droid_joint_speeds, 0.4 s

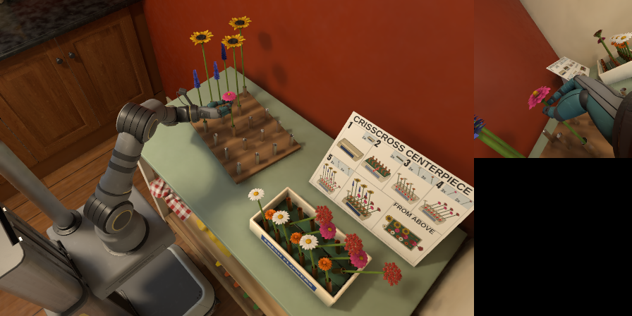R joints -12 38 22 105 63 -87 42, 593 99 187, 100 -2 -5, -1 -99 13, 0, tips 13 30 104, 13 47 105, 6 37 62. Torso joints 540. Base. Camera 51 -544 1017, 39 43 -81, 74 -68 -1

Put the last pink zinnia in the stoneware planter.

[0.00, -0.05, 0.02, 0.00, 0.02, 0.01, -0.05, 1.00, 0.000, 0.000, 0.000, 0.000, 0.000, 0.000, 0.000, 0.000, -0.008, 0.000, 0.000, 0.000, 0.000]
